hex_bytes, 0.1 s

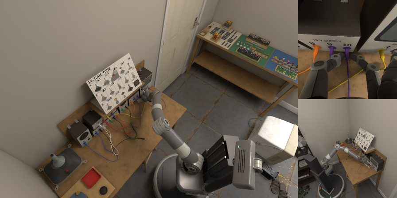R 8 1411 1043, -52 74 42, 63 0 77, 14, tips 0 -20 176, 30 125 157, 0 17 179, -30 125 156. Camera 1460, 6 81 59, 100 -7 0

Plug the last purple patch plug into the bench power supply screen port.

800800800800800800FFF8008238018008008008007DC801800800800
